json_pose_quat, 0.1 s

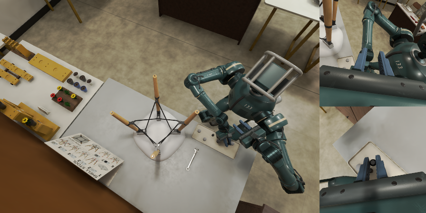R 281 194 807, -3 69 -72, 100 4 0, 15. L 296 145 1120, 0 -89 -46, -98 -9 17, 28. Base. Camera 734 251 2003, -12 -39 -91, -91 41 -6
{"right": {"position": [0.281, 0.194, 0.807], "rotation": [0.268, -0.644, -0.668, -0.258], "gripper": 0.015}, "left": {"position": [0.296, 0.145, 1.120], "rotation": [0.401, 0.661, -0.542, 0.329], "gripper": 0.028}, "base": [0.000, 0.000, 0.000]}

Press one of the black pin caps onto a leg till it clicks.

{"right": {"position": [0.312, 0.153, 0.837], "rotation": [0.254, -0.676, -0.640, -0.263], "gripper": 0.000}, "left": {"position": [0.296, 0.145, 1.121], "rotation": [0.400, 0.662, -0.542, 0.329]}}
